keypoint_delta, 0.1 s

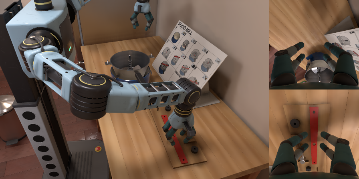R 160 628 513, 0 100 0, -98 0 -20, 32, tips 18 -24 131, 19 24 131, -19 24 131, -19 -24 131. L 40 445 1144, 0 100 0, 92 0 -40, 52, tips 19 34 131, 19 -34 131, -19 -34 131, -19 34 131. Base. Camera 680, 0 61 79, 100 0 0

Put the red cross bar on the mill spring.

R499527500506500501497500499i500500500r500499500 L500500500505500498496500502t500501499i500500500m500500500r500500500 B500500500
